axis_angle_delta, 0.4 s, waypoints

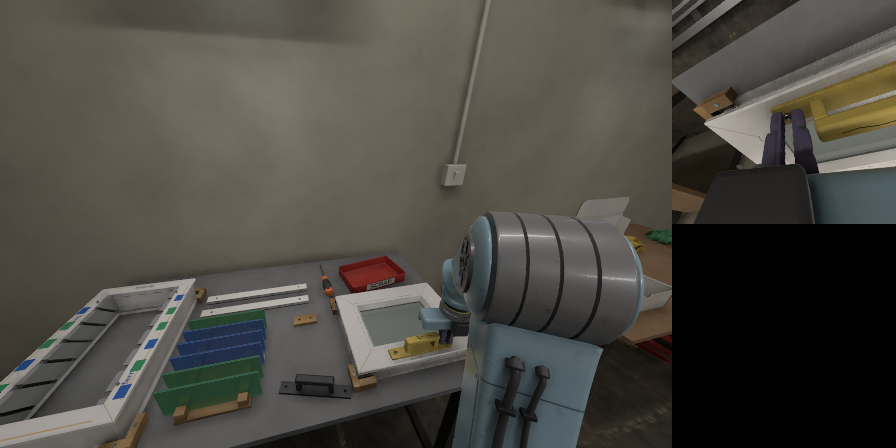R 368 -200 61, 1 0 -100, 21 98 0, 8. Camera 30 165 557, 90 -20 -40, -22 -98 0

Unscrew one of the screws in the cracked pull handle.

position: 0.3 0.1 0.0; rotation: 0.00 0.01 1.00 47.3; gripper: 0.0
